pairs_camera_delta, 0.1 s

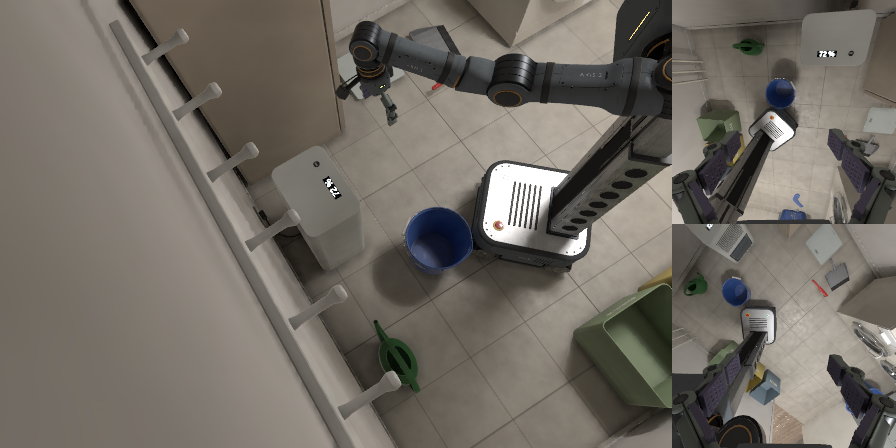R 542 -796 1049, 9 32 94, 24 -92 30, 106. L 114 -299 1226, 21 44 87, -50 -72 48, 106. Camera 2213, -9 -32 -94

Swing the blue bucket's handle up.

R: position x=+0 y=+0 z=+0 rotation rx=+0.0 ry=+0.0 rz=+0.0 | L: position x=+50 y=+37 z=+87 rotation rx=-5.9 ry=-5.0 rz=-14.7
